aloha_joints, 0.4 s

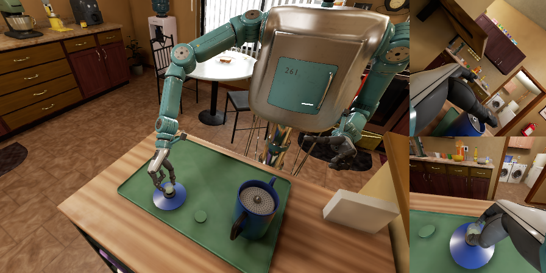R joints 63 48 -105 64 -138 0 -84, 563 -324 68, 18 54 -82, 95 -32 0, 14, tips 15 27 124, 15 68 125, 6 44 63. L joints -24 10 -15 125 30 0 61, 384 102 286, 57 -82 8, -81 -57 -12, 96, tips 15 12 123, 21 -106 124, 4 -106 125. Torso joints 529. Camera 900 -31 656, -70 -32 -63, -44 90 3
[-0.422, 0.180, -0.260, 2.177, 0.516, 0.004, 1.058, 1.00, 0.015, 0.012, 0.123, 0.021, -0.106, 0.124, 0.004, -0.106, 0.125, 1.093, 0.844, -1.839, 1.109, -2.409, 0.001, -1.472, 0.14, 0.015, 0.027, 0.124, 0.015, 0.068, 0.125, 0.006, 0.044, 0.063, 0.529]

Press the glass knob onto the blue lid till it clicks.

[-0.422, 0.180, -0.260, 2.178, 0.516, 0.004, 1.058, 1.00, 0.015, 0.012, 0.123, 0.021, -0.106, 0.124, 0.004, -0.106, 0.125, 1.068, 0.819, -1.832, 1.066, -2.409, -0.019, -1.475, 0.00, 0.018, 0.057, 0.113, 0.021, 0.038, 0.113, 0.006, 0.044, 0.063, 0.529]
